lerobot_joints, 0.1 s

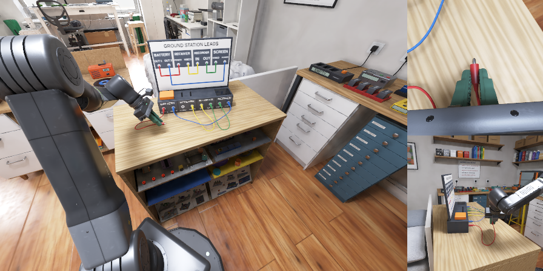R joints 40 40 78 -31 76 121, 345 -454 66, -46 -27 -84, -52 86 0, 11. Torso joints 356. Base. Head -60 45. Camera -128 -72 541, 35 -61 -71, -87 -50 0
{"j1.pos": 39.6, "j2.pos": 39.8, "j3.pos": 78.3, "j4.pos": -31.3, "j5.pos": 76.0, "j6.pos": 120.8, "grip.pos": 10, "t1.pos": 356.5, "forward.pos": 0.0, "left.pos": 0.0, "turn_left.pos": 0.0, "pan.pos": -59.9, "tilt.pos": 44.9}

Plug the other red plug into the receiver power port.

{"j1.pos": 41.6, "j2.pos": 37.7, "j3.pos": 81.5, "j4.pos": -35.3, "j5.pos": 67.5, "j6.pos": 109.1, "grip.pos": 0, "t1.pos": 356.4, "forward.pos": 0.0, "left.pos": 0.0, "turn_left.pos": 0.0, "pan.pos": -59.9, "tilt.pos": 44.9}
